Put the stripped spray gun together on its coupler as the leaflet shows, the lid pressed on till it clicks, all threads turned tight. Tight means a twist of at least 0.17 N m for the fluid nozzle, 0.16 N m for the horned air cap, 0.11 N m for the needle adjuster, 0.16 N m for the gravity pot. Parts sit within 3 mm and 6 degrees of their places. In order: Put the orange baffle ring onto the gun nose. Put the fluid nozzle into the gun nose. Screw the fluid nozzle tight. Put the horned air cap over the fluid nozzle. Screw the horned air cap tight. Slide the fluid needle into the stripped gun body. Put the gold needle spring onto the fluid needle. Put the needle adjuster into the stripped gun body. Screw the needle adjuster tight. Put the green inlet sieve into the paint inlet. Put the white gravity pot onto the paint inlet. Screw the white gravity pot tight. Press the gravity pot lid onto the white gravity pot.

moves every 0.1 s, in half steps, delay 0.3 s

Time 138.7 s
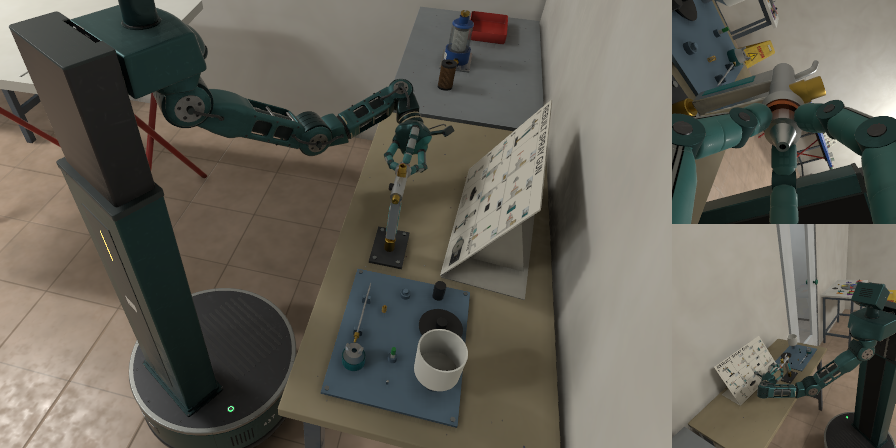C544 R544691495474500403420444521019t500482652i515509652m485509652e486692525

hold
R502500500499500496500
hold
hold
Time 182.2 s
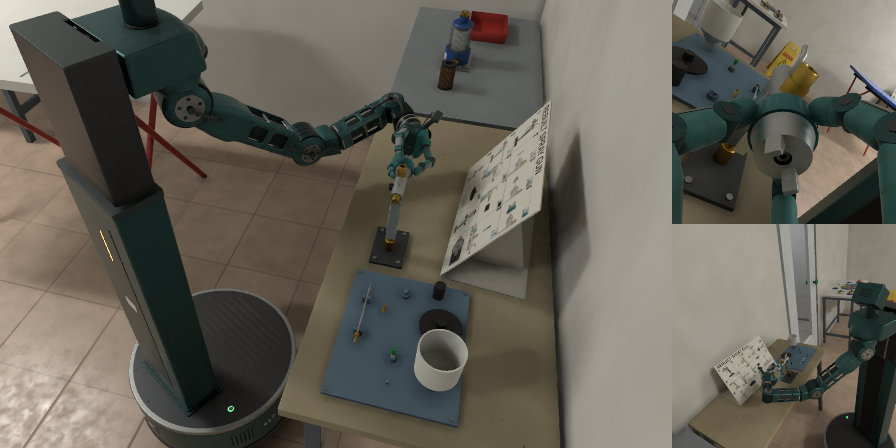C544 R543691493474501403403498526040t500471652i524514652m476514652e482698523

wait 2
Rt500504499i495497498m506496498
R500500500501500508500t500501500i499500500m500500501
R500500500511500541500t500499500i501500500m499500500
R500498500521502577500t500498500i501501500m499501500
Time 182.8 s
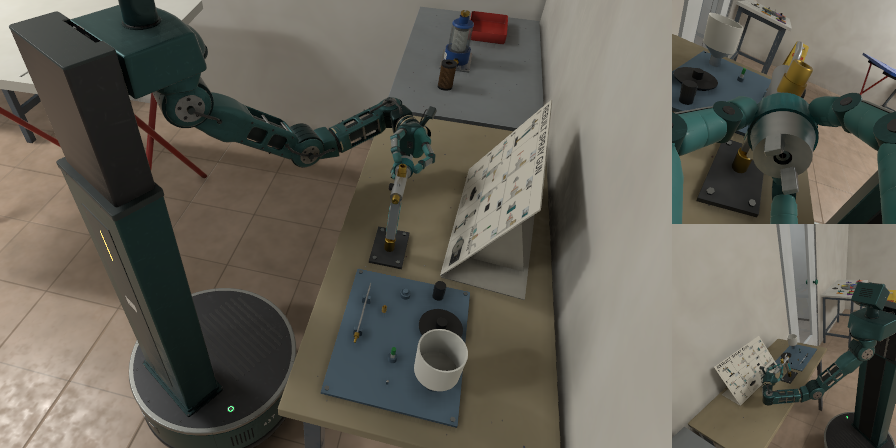C544 R543691493475500403404509525040t500471652i524514652m476514652e482699523

R500498500527500596500t500498500i502501500m498501500
R500500500528500603500t500498500
R500500500528500603500m499501499
R500500498526500594500t500503500i497499500m503498500
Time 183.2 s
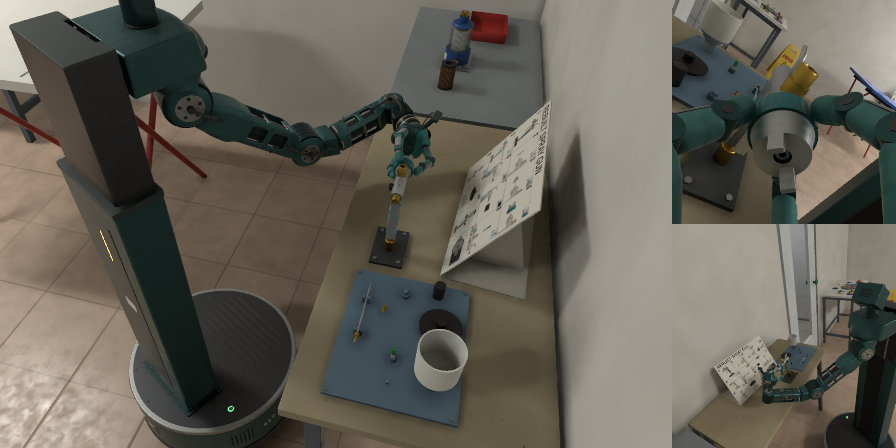C544 R543691493475500403404490525043t500470652i525515652m474515653e483698524

R502498498517500560500t500505500i496498500m504498500
Ri499499500
R500500500t500501499i498499499m502499499
R498500500499502492500t500504498i494497497m507496497
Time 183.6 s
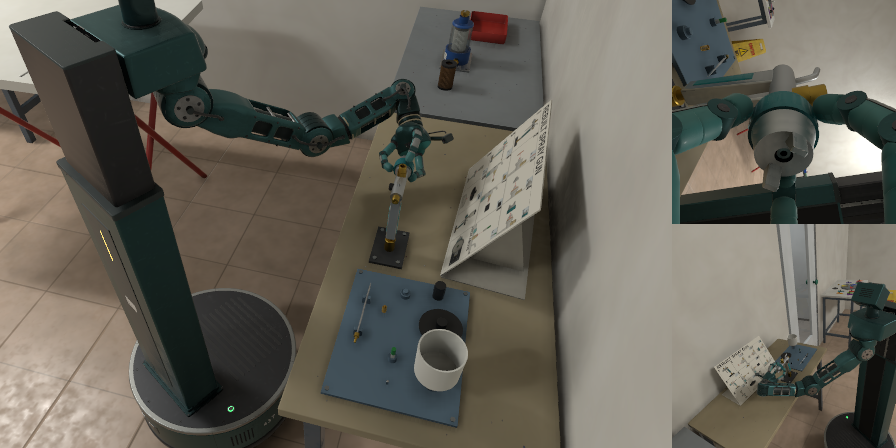C544 R543691493475499403442420516046t500468652i527515653m473515652e488690524

R500498500489500457500t500507497i489494496m511494495
R500500500480500421500t500508497i489494496m511493495
R500500502473500402500
R500500502472500399500
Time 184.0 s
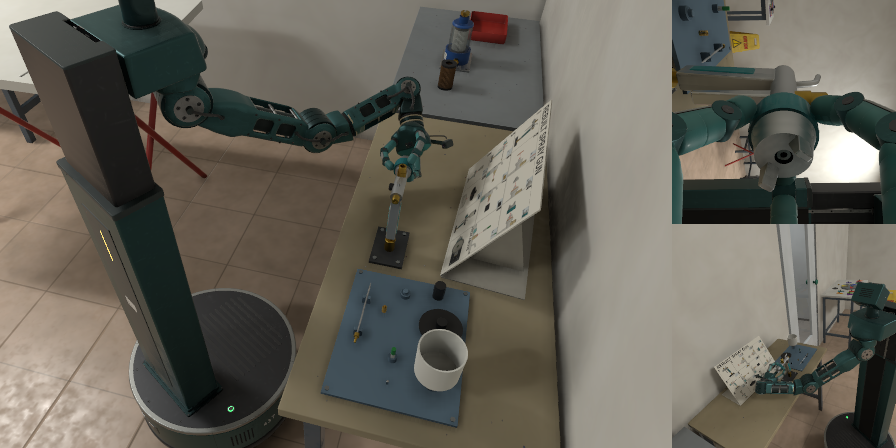C544 R543691493475500403450415513042t500470652i525514652m475514653e490688524

R500500502470500399500
R500500502473498406500t500506498i493496497m508495497
R500500502483498440500t500502499i497499499m503498499
R500500502495498483500t500499500i501500500m499500500
